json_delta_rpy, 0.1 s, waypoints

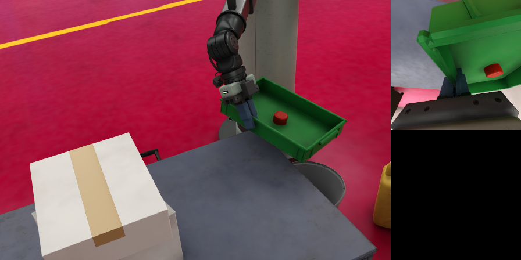R 801 -31 664, 35 34 -87, -80 60 -8, 9. Camera 1712 13 1307, -79 -17 -58, -14 98 -10

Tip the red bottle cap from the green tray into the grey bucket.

{"arm": {"position": {"x": -29.2, "y": 32.7, "z": -8.6}, "rotation": {"roll": -5.3, "pitch": 1.2, "yaw": 4.4}, "grip": 0.00}}
